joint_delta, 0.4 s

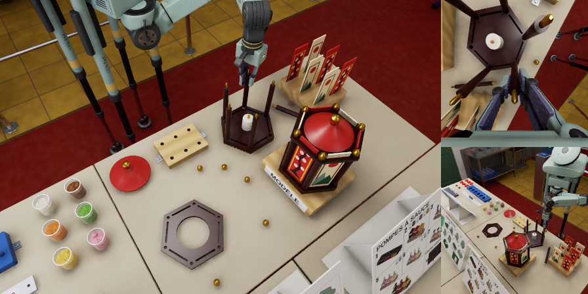R joints -62 111 73 104 65 100 42, 673 35 171, 0 0 -100, -100 0 0, 16. Torso joints 583. Base. Camera 1018 -648 902, -30 46 -84, 82 57 2

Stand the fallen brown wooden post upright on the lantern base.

R597531519356500538539484
